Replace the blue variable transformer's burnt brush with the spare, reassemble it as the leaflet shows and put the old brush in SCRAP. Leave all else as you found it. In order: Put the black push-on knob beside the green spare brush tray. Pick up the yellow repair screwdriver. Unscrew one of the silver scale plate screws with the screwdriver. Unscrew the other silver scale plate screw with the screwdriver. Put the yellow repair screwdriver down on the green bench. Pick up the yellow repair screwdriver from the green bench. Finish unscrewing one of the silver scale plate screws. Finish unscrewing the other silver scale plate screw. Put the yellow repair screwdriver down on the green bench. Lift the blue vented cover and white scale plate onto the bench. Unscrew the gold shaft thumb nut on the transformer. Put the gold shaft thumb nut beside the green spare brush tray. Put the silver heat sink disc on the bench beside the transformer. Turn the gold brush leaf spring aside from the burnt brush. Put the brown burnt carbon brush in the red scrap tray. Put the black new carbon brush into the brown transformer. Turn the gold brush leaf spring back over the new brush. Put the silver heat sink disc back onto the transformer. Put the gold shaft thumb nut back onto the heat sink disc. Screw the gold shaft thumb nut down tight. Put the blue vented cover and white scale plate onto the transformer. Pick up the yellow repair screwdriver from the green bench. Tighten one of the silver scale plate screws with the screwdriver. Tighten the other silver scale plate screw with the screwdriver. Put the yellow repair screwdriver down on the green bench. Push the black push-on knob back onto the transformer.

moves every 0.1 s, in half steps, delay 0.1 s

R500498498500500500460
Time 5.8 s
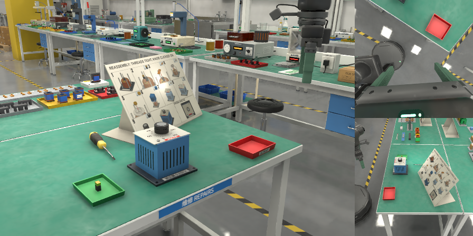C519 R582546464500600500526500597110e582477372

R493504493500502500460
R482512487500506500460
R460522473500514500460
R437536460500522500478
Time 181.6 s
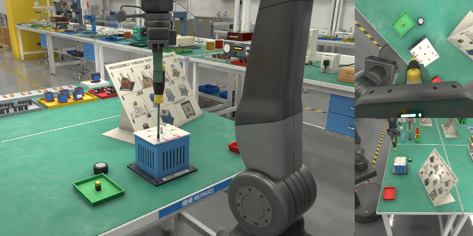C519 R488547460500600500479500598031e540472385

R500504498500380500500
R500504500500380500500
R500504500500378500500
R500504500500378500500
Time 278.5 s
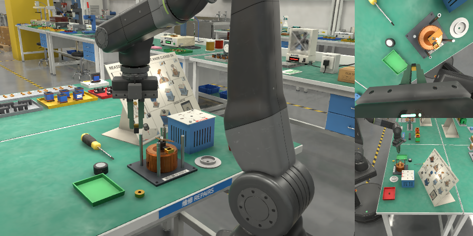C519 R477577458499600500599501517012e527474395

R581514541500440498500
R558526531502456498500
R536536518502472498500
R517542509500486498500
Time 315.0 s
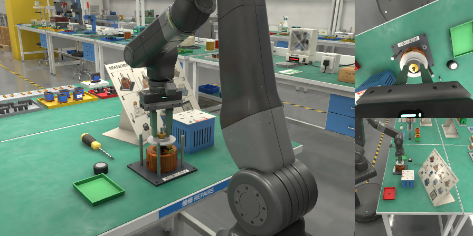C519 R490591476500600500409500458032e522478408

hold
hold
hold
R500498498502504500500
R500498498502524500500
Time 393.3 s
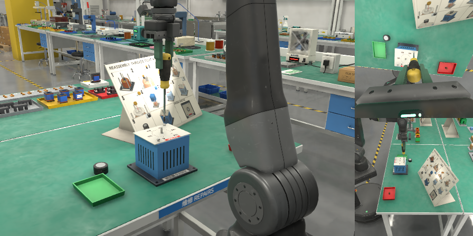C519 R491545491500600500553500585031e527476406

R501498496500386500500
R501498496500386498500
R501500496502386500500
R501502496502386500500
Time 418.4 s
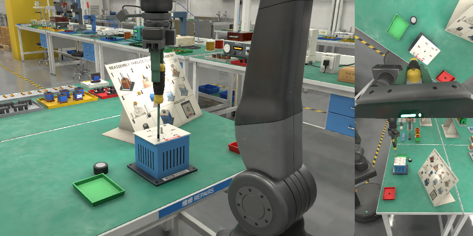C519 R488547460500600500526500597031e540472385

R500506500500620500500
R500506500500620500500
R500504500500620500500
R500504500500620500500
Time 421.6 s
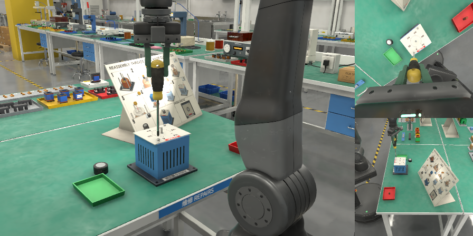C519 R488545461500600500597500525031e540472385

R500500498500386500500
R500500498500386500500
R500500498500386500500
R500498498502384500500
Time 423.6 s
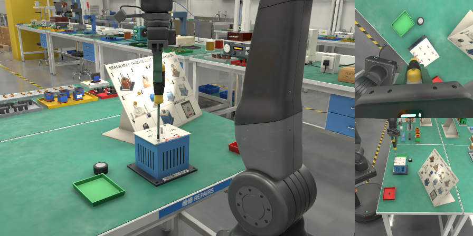C519 R488547461500600500502500600031e539472385

R500504500500622500500
R500504500502622500500
R500504500502622500500
R500504500500622500500
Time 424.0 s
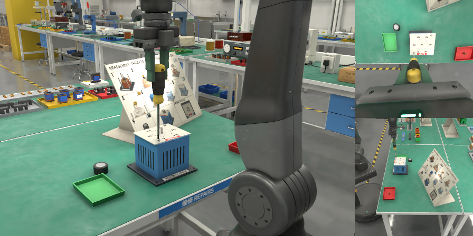C519 R488547461500600500579500561031e539472385

R502504502500622500500
R502504500502622500500
R502504500502622500500
R500504500502622500500
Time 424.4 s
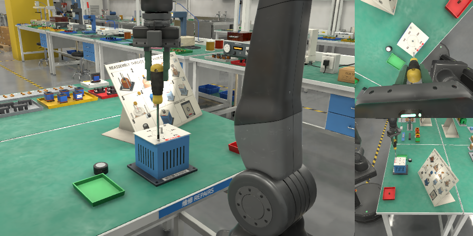C519 R488547461500600500597500476031e539472385

R500504500500622500500
R500504500500622500500
R500504498502622500500
R500504498502622498500
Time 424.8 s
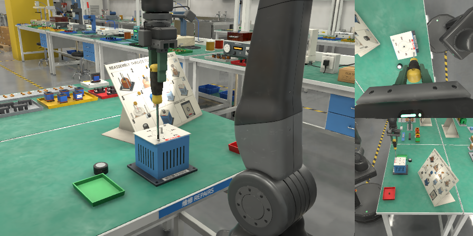C519 R488547461500600499542500409031e539472385

R500504498500616500500
R500504500500590500500
R500502500500560500500
R500496500
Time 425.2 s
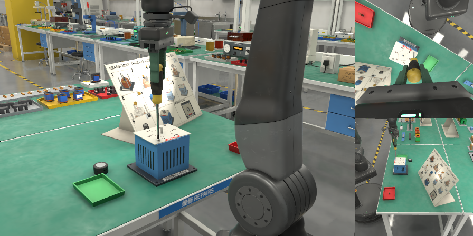C519 R488547460499600500465500406031e540472385

R500488498502494498500
R500484498502448498500
R500488498500408500500
R500494500500390500500
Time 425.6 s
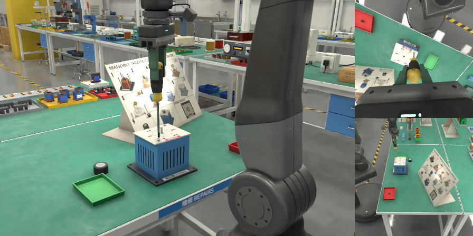C519 R488545460500600501470501405031e540472385

R500496500500386500500
R500498500500386500500
R500500500500386500500
R500500500500384500500
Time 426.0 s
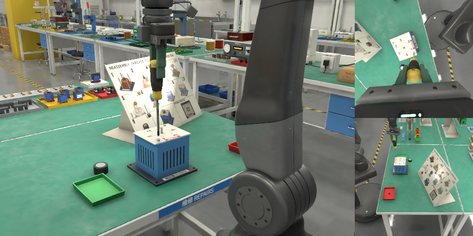C519 R488545461500600500551500414031e540472385

R500498500500384500500
R500498498500386498500
R498500498500386498500
R498500498500386500500
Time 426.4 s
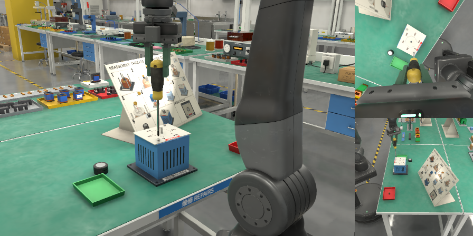C519 R488545461500600500598500482031e540472385

R500498498500386500500
R500498498500386500500
R500500498500386500500
R500500498500386500500
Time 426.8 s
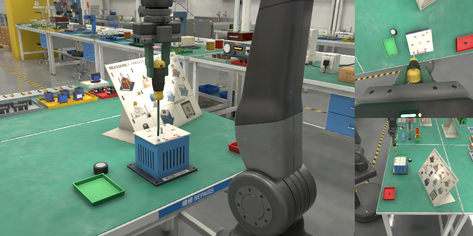C519 R488545461500600500578500562031e540472385

R500498498500384498500
R500498498502384498500
R500500498500386500500
R500500498500386500500
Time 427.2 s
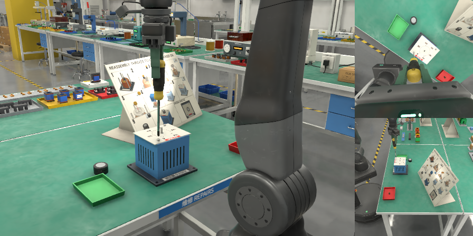C519 R488545461500600500504500600031e540472385

R500500500500386500500
R500502498500386500500
R500506498500392500500
R500512498502426500500
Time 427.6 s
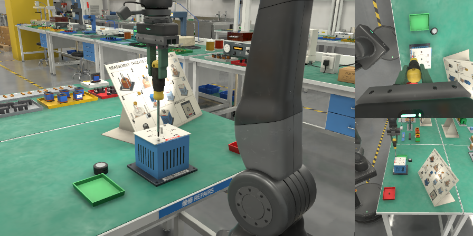C519 R488545460500600500427500569031e540472385

R500514498502466500500
R500508498500488500500
R500504500
hold
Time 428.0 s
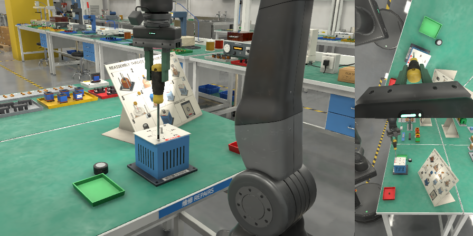C519 R488547460500600501408500539031e540472385

hold
R500504498500520500500
R500504500500546500500
R500504500500578500500
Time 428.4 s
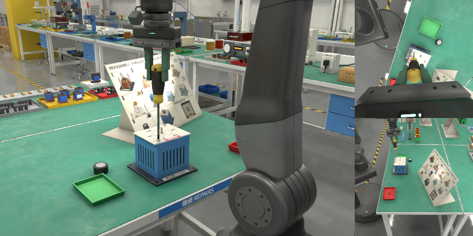C519 R488547460500600500410500543031e540472385

R500504500500606500500
R500504500500618500500
R500504500500620500500
R498504500500622500500
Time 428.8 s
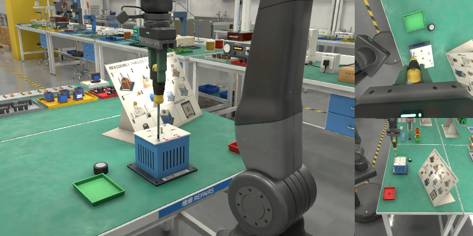C519 R488547460500600500459500591031e540472385

R498504500500622500500
R500504500500622500500
R500504500502622502500
R500504500502622500500
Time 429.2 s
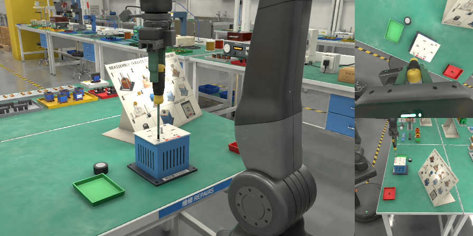C519 R488547461500600500545500589031e539472386

R500504502500622500500
R500504502500622500500
R500504500502622500500
R500504500502622500500
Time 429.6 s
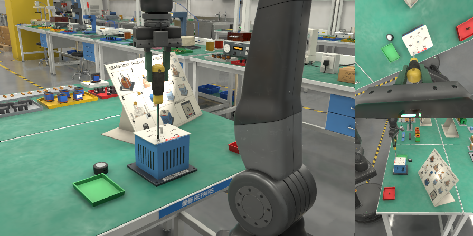C519 R488547461500600499598500521031e539473386

R502504500502622500500
R502504500502622500500
R502504500502622500500
R500504500502622500500
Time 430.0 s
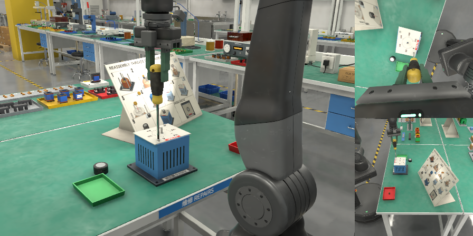C519 R488547461500600500578500437031e539472385

R500504500502622498500
R500504500502622498500
R502504500502616500500
R502504500502592500500
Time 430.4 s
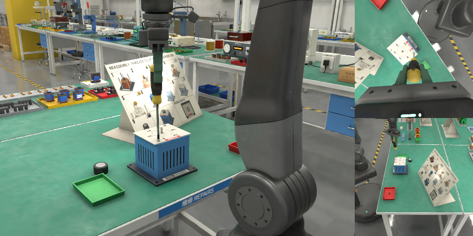C519 R488547461500600500499500400031e540472385

R500502500500560498500
R500496500
R500488498502494498500
R502484498502448500500
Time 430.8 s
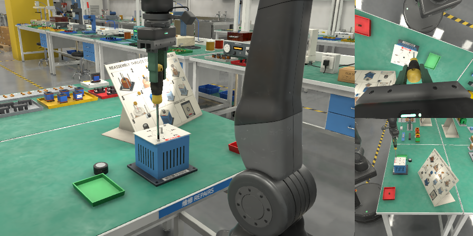C519 R488547461500600500455499411031e540473385

R500488500500408500500
R500494500500390500500
R500496500500386500500
R500498498500386500500
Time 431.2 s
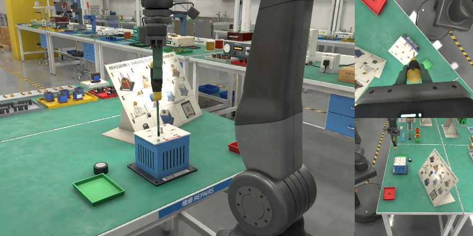C519 R488545461500600500511500401031e540472385

R500500500500386500500
R500500500500386500500
R500498500500386500500
R498498498500386500500
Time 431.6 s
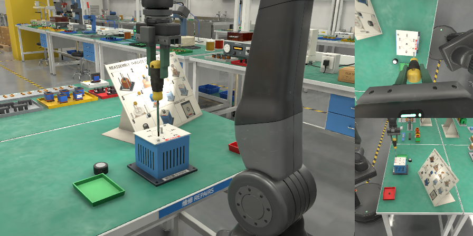C519 R488545461500600500582500443031e540472385

R498500498500384498500
R500500498502384498500
R500500498500386500500
R500498498500386500500
